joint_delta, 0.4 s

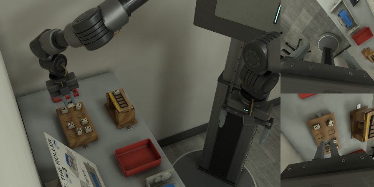R joints 74 14 122 74 66 -1 -53, 398 -539 912, -11 12 -99, -79 59 16, 18. L joints 99 14 -108 130 -72 -3 -156, 371 113 1120, 0 0 -100, 0 -100 0, 110. Torso joints 945. Base. Camera 1111 214 1905, -62 -38 -68, -53 85 2

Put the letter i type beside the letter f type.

R539484550699474393775482 L499501499500500498499500 B500500500
